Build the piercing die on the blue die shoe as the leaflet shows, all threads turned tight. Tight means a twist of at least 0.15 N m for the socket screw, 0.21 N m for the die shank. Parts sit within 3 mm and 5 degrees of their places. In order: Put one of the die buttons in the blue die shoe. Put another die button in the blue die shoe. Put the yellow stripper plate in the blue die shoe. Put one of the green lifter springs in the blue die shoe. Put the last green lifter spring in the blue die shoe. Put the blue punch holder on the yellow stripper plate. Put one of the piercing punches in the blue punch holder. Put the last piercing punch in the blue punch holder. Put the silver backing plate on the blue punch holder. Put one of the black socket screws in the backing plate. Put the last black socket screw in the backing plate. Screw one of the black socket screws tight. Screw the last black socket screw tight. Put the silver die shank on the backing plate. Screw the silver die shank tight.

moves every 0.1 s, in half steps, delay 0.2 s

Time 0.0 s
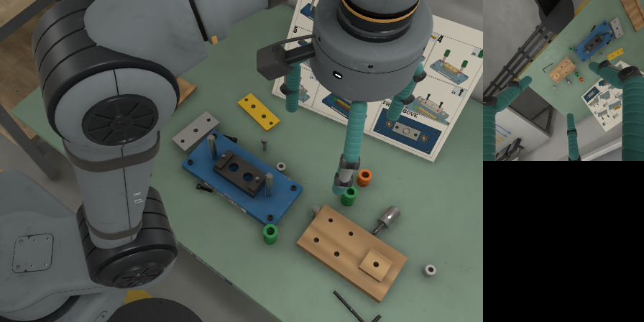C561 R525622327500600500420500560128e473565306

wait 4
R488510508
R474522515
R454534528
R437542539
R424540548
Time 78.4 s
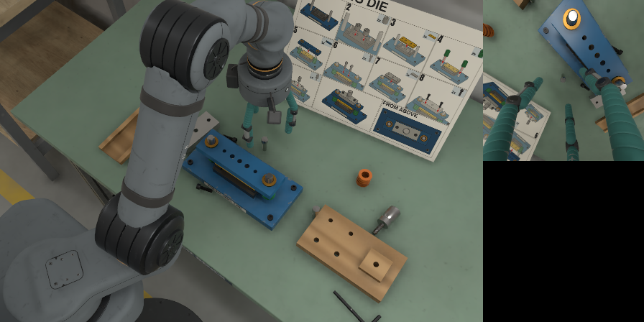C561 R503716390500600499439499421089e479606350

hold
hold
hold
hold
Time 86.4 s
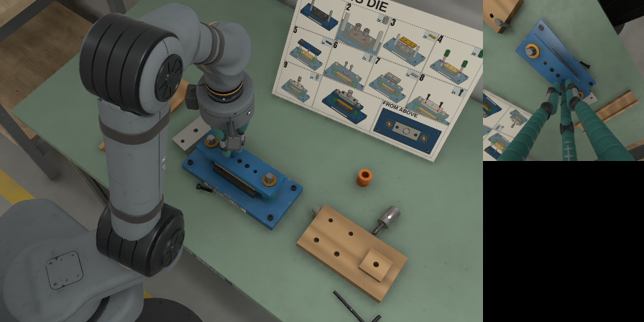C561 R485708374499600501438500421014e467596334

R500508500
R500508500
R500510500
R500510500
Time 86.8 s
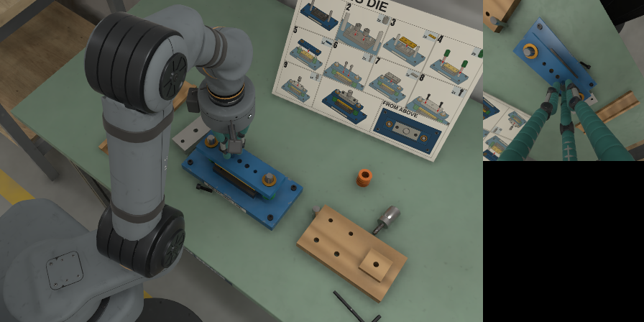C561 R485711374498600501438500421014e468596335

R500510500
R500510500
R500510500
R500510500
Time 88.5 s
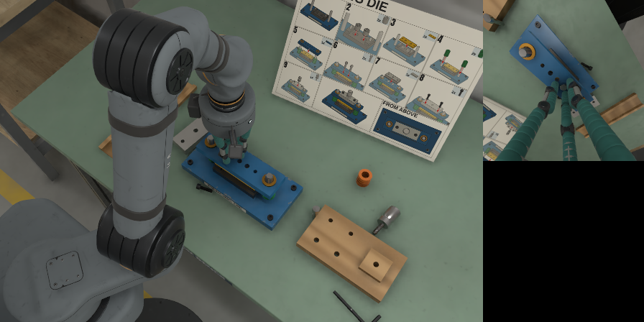C561 R485714374498600501438500421021e469597337

R561470462
R579474452
R588482444
R589492443
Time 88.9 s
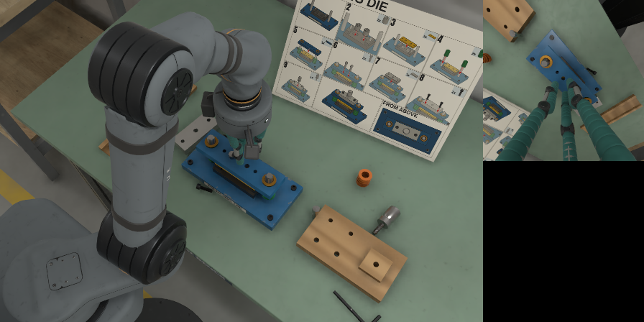C561 R493707370499600501439500421021e470596330

R588510444499500498500
R585528448
R577540453
R567548460
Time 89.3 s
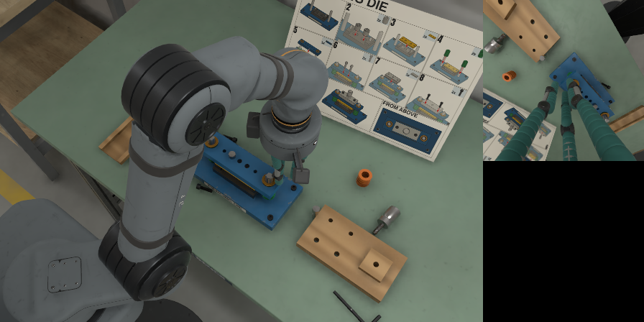C561 R514707356499600501439500421021e479597323

R551546468498500497500
R534534479
R518518491
hold
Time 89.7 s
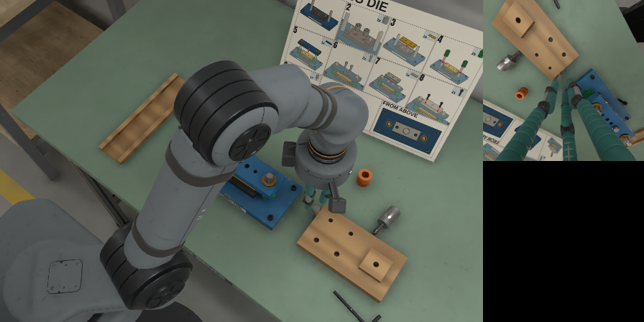C561 R528716348499600500439499421021e491603322

R500502500
R500500500
hold
hold
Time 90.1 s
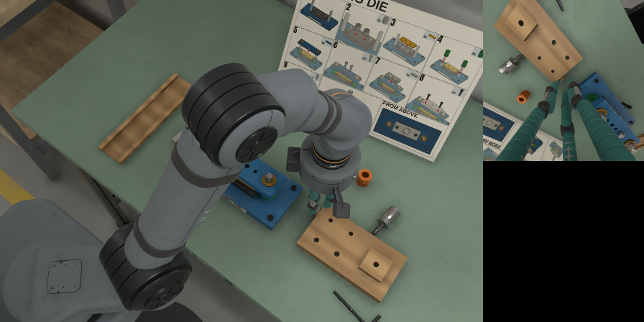C561 R529718347500600500439500421021e494604322

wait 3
R499516503500500500515
R499530506
R499538506
R499540503
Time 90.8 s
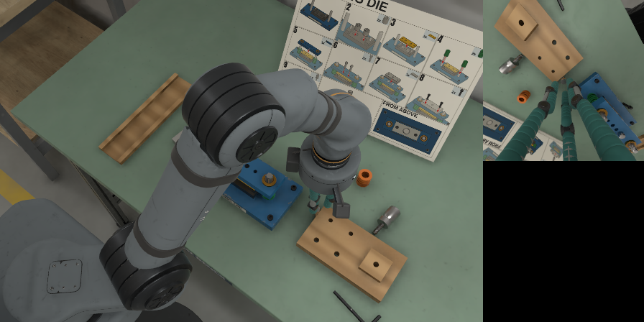C561 R529719347500600500439500421021e494605323

R498532501
R500520500
R500510500
R500502500
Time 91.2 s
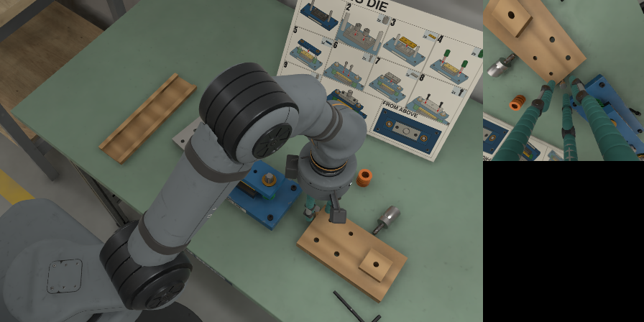C561 R529727348500600500439499421036e498608326

hold
hold
R500500500500500500463
hold
hold
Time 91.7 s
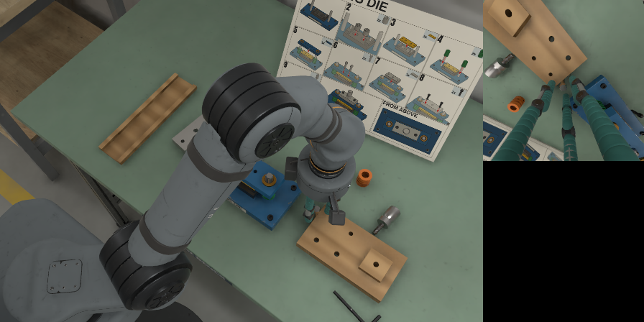C561 R529728348500600500439500421036e498609326

hold
hold
hold
hold
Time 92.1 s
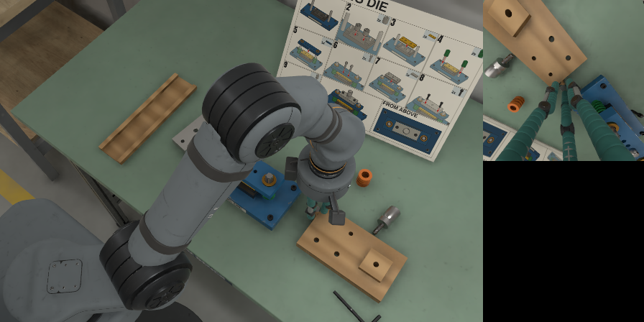C561 R529728348500600500439500421016e498609326

hold
hold
hold
hold
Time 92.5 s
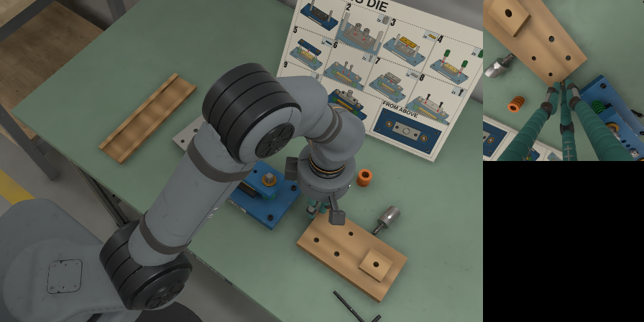C561 R529728348500600500439500421014e498609326

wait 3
R500496500
R500482500
R500460500
R495434503
R487412506
R479400512
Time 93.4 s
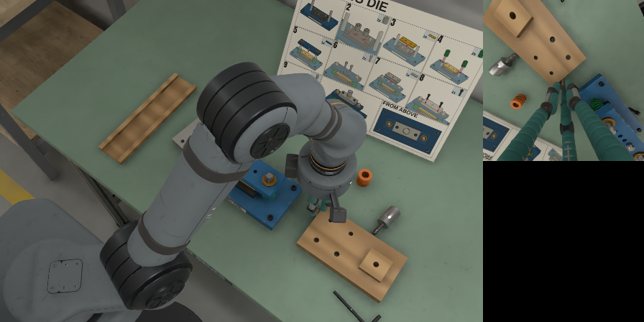C561 R529724348500600500439500421014e496607325

R467400519
R442418532
R420442546
R407470555
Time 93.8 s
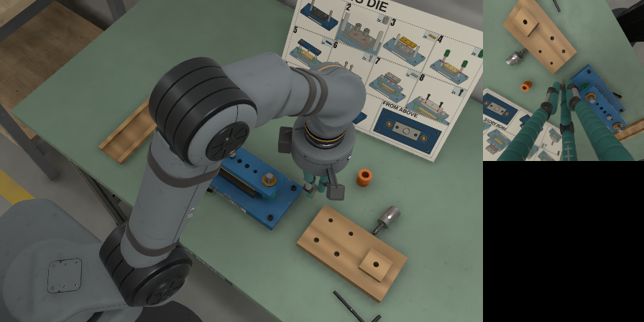C561 R526706350501600500439501421014e484598320

R402496556499500503500
R409518551
R422530545
R448534530
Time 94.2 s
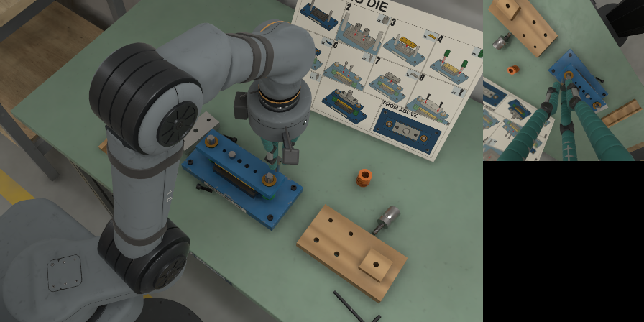C561 R506696361501600500439500421014e471594322

R472532516
R489520505
hold
hold
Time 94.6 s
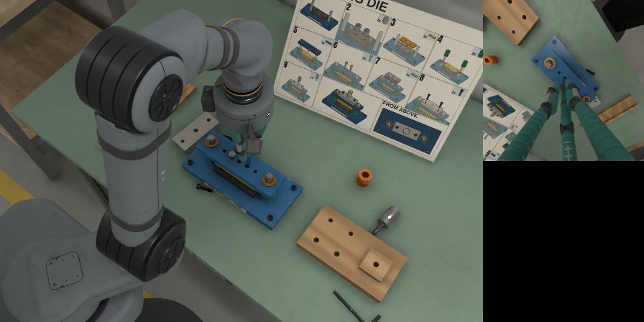C561 R493703368500600499439500421014e468594328

hold
hold
hold
hold
R500502500
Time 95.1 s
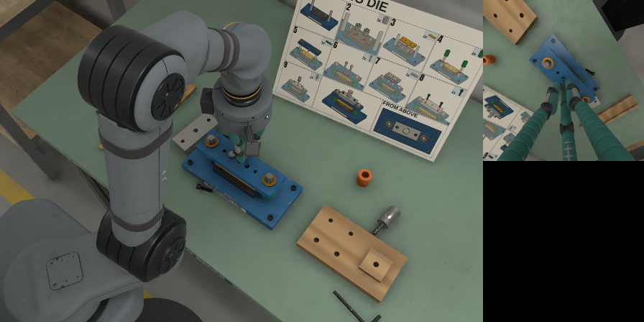C561 R493703368500600500439500421014e468594328

R501506502501500502500
R501510502
R500510500
R499510498502500499500
R500508500
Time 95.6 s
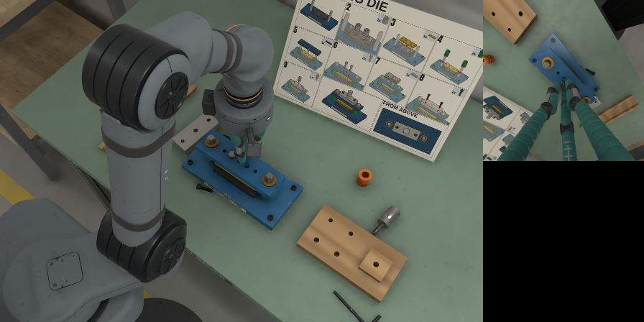C561 R493705368499600500439500421014e469595328

R500508500
R500510500
R501510502
R501510502
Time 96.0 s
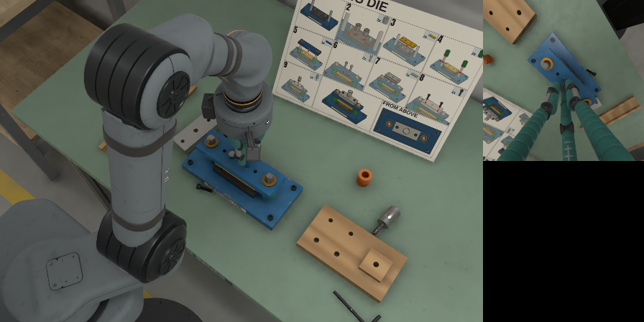C561 R493707368499600501439501421014e469595329

R500510500
R500510500
R500510500
R501510502
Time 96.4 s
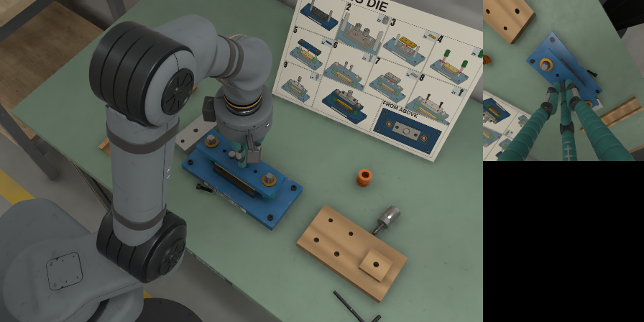C561 R493709368500600501439501421014e470596330

R501508502
R500508500
R500510500
R500510500
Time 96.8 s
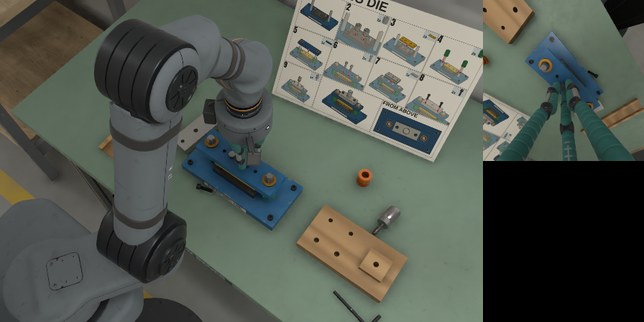C561 R493711368499600501439500421014e471596332

R501510502
R501510502
R500510500
R500510500
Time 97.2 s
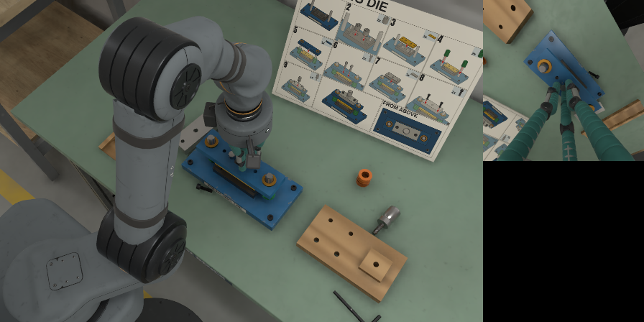C561 R493713368499600501439500421014e472597333

hold
R501504502
hold
hold
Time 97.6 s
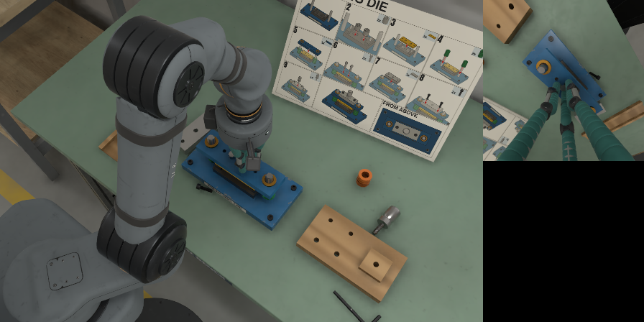C561 R493715368499600501439500421014e473597334

hold
R500498500500500500510
R500498500500500500507
hold
hold
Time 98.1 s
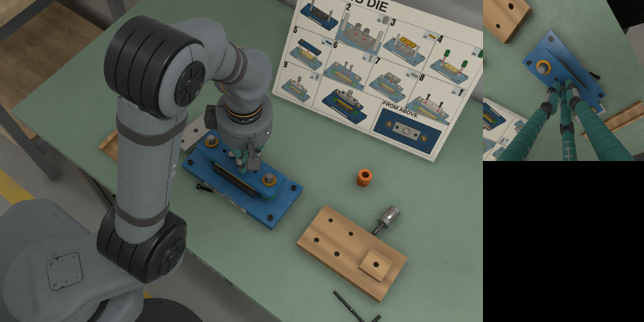C561 R493715368499600501439500421016e473597334

R500490500
R500472500
R491460508501510502500
R478458522502526503500
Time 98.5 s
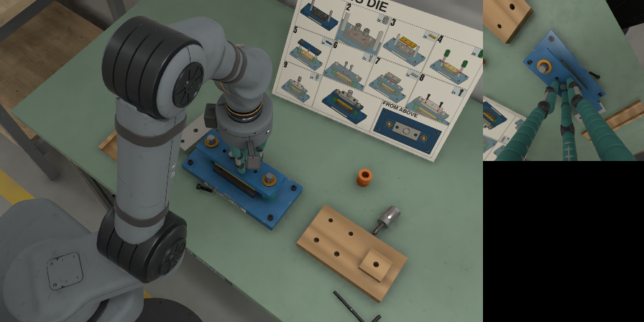C561 R493714368499600501439500421021e473597334

R469468533502542506500
R463482539503554508500e488498508
R461492543503558508500e490500514
R461494543501558509500
